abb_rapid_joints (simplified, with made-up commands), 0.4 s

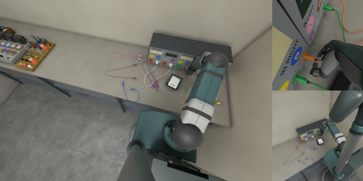R joints 13 72 73 18 98, 707 -116 893, 44 51 -74, -11 -79 -61, 13, tips 17 27 108, 17 66 108, 6 43 73. Torso joints 827. Base. Camera -2 189 1756, 40 11 -91, 26 -96 0
MoveAbsJ [12.9,72.0,72.9,18.0,97.8], v10, fine, tool0;
g_MoveTo 13.3;
Set_thumb [17.3,26.6,107.8];
Set_index [17.3,66.2,107.9];
Set_middle [6.4,43.5,72.9];
Set_torso [827.1];
Set_base [0.0,0.0,0.0];

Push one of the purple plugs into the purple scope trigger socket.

MoveAbsJ [13.7,69.6,76.1,17.3,97.9], v50, fine, tool0;
g_MoveTo 12.3;
Set_thumb [17.6,27.2,106.7];
Set_index [17.8,66.5,107.7];
Set_middle [6.4,43.5,74.0];
Set_base [-0.1,0.0,0.0];
